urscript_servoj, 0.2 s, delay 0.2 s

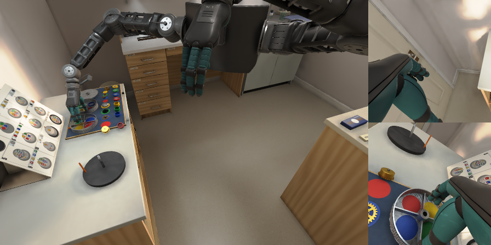R joints 36 96 -69 80 146 -39 -77, 412 -631 924, 1 1 -100, 88 47 1, 90, tips 14 -5 125, 24 100 125, 6 100 125, -10 40 66. L joints 113 34 -78 102 80 -96 66, 519 81 1339, 0 0 -100, -100 0 0, 96, tips 15 12 123, 21 -106 124, 4 -106 125, -13 -107 122. Torso joints 415. Base. Camera 872 220 1537, -66 -34 -67, -42 91 -4
servoj([0.6257, 1.6711, -1.2096, 1.4000, 2.5544, -0.6840, -1.3401]) # right
rq_move(15) # right
set_thumb([0.014, -0.005, 0.125]) # right
set_index([0.024, 0.100, 0.125]) # right
set_middle([0.006, 0.100, 0.125]) # right
set_ring([-0.010, 0.040, 0.066]) # right
servoj([1.9737, 0.5916, -1.3611, 1.7804, 1.3882, -1.6813, 1.1576]) # left
rq_move(0) # left
set_thumb([0.015, 0.012, 0.123]) # left
set_index([0.021, -0.106, 0.124]) # left
set_middle([0.004, -0.106, 0.125]) # left
set_ring([-0.013, -0.107, 0.122]) # left
set_torso([0.415])
set_base([0.000, 0.000, 0.0000])

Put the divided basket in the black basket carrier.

servoj([0.5269, 1.7516, -1.1705, 1.5785, 2.3984, -0.3938, -0.9088]) # right
rq_move(14) # right
set_thumb([0.015, -0.006, 0.125]) # right
servoj([1.9731, 0.5920, -1.3615, 1.7812, 1.3877, -1.6810, 1.1580]) # left
set_base([0.000, 0.000, -0.0005])
